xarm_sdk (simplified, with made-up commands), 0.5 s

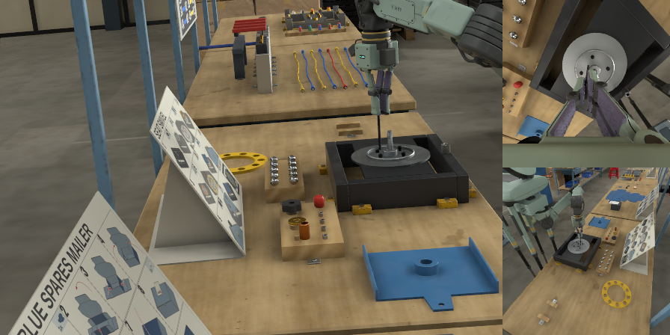R 564 -30 184, 1 3 -100, -83 -56 -2, 4. Base. Camera 797 1758 614, 4 -96 -29, -100 -1 -9
arm.set_servo_cartesian([563.5, -30.0, 184.4, -178.7, 1.0, -55.7])
arm.set_gripper_position(27)
base.move(0.0, 0.0, 0.0)

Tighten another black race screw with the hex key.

arm.set_servo_cartesian([557.3, -12.7, 184.9, -178.5, 1.3, 7.8])
arm.set_gripper_position(0)
